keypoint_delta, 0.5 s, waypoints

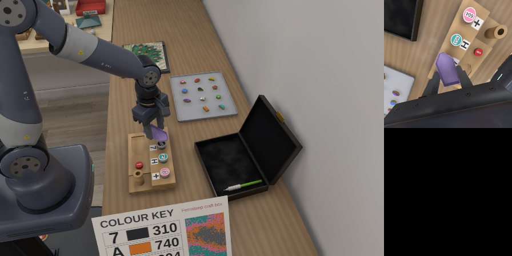R -132 665 661, 1 100 0, -60 1 -80, 43. Base. Camera 758, -2 70 71, 100 2 0

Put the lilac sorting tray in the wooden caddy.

R439526511517501467481501532 B500500500
